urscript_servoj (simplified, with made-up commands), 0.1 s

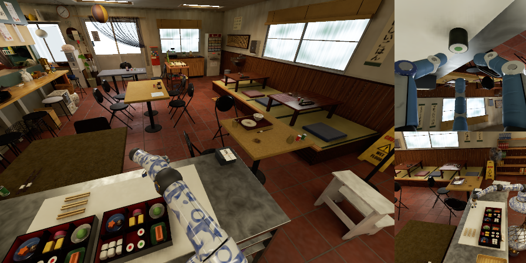R joints -17 76 12 36 -51 70 40, 740 99 875, 29 -52 -80, 95 7 30, 46, tips 0 -31 146, 27 16 146, -27 15 146. Torso joints 553. Base. Camera 24 123 1597, 79 -27 -55, -32 -95 0
servoj([-0.2981, 1.3204, 0.2053, 0.6365, -0.8940, 1.2245, 0.6933])
rq_move(172)
set_thumb([0.000, -0.031, 0.146])
set_index([0.027, 0.016, 0.146])
set_middle([-0.027, 0.015, 0.146])
set_torso([0.553])
set_base([0.000, 0.000, 0.0000])

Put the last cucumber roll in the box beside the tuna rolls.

servoj([-0.2799, 1.2833, 0.1963, 0.7683, -0.9192, 1.1081, 0.7096])
set_base([0.000, 0.000, -0.0001])
